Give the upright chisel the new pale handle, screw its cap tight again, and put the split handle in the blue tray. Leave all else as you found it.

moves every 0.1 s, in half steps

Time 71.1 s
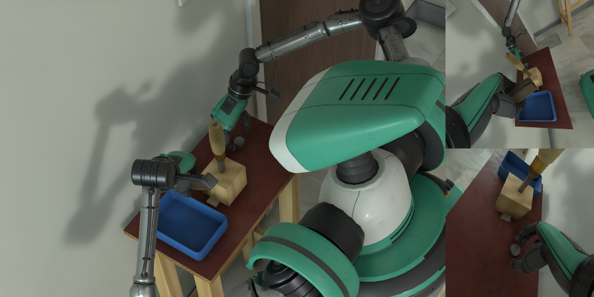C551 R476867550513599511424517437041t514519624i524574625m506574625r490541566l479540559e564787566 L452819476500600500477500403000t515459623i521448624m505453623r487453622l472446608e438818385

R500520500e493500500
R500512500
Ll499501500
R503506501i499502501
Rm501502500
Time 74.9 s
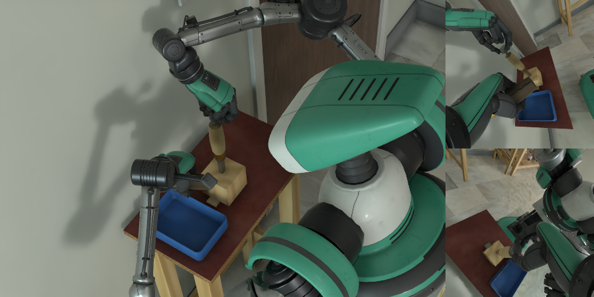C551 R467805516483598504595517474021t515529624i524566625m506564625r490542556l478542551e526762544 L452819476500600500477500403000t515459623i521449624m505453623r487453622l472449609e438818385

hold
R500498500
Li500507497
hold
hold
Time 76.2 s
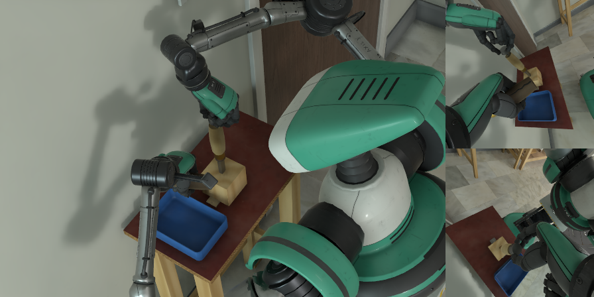C551 R467806514470594514592532479021t516529624i524566625m506563625r490542556l478542551e529760545 L452819476500600500477500403000t515459623i522448624m505453623r487453622l472449609e438818385

R509504492522500529500e532474506
R503504498512500516500
R498502504
R495502503
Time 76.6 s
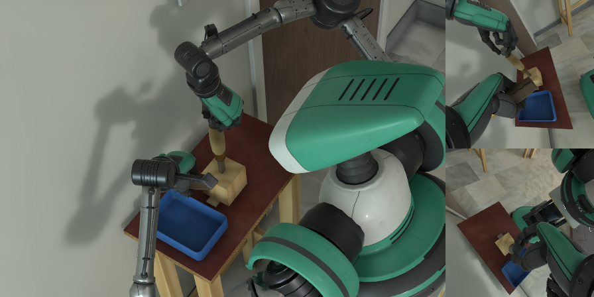C551 R467806514461590522588543482021t516529624i524566625m506563625r490542556l478542551e533757546 L452819476500600500477500403000t515459623i522448624m505453623r487453622l472449609e438819385

R497504502
R497504502
R497504502499500498500
R495500503491500489500
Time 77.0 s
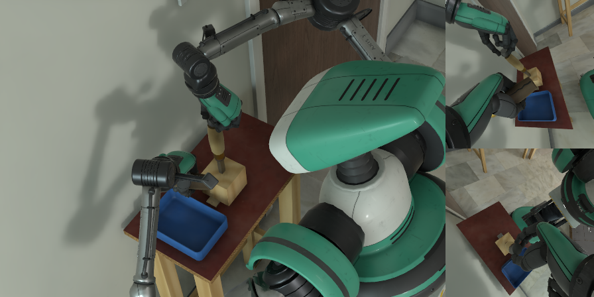C551 R466807515463590521589541481021t516529624i524566625m506563625r490542556l478542551e532758545 L452819476500600500477500403000t515459623i522448624m505453623r487453622l472449609e438819385

R493500504482500478500t501521493
R493498504479500473500
R493500504479500473500e471518487
R497500502484500477500e477510486
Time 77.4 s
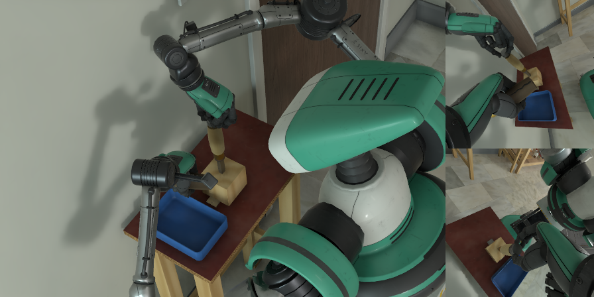C551 R466807515481598506595520476021t515529624i524566625m506564625r490542556l478542551e526762544 L452819476500600500477500403000t515459623i522448624m505453623r487453622l472449609e438819385

R498500501491500485500
R500500500498500492500
R502500499
hold
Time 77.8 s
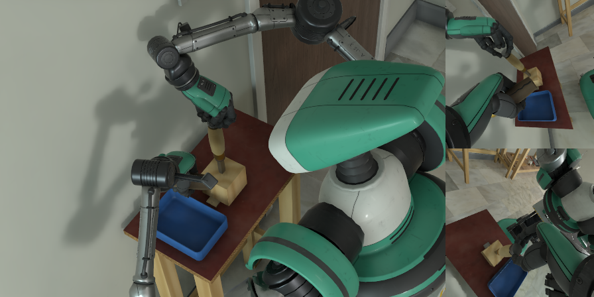C551 R466808515487599503596514476021t515529624i524566625m506563625r490542556l478542551e524763542 L452819476500600500477500403000t515459623i522448624m505453623r487453622l472449609e438819385

R502498499500500500500
hold
hold
R504500502500548500500t503523492i498485495m500489494e513494511
R507500503500596500500
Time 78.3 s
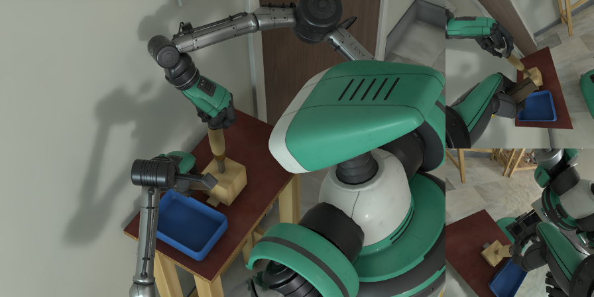C551 R466808515487599504595514472021t515529624i524565625m506564625r490542556l478542551e525763543 L452819476500600500477500403000t515459623i522448624m505453623r487453622l472449609e438819385

R504500502499614498500t504524492m499488494e549492534
R501500502496614498500m499488495
R500500500496616498500
R500500500495616499500
